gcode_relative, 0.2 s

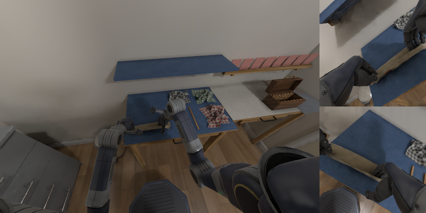R 440 -70 848, -40 20 -90, 92 6 -39, 47, tips 15 16 124, 21 78 125, 4 78 125, -12 79 122, -28 81 110. L 448 105 871, 13 -9 -99, -99 7 -14, 0, tips 15 -42 125, 22 -55 127, 4 -48 126, -13 -47 121, -28 -49 109. Base. Head -9 49. Camera 110 -11 1442, 65 -10 -75, -15 -99 0

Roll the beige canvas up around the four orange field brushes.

T1 G91 G1 X0.4 Y-11.2 Z-1.3 A-0.8 B-0.2 C0.4 S47.2
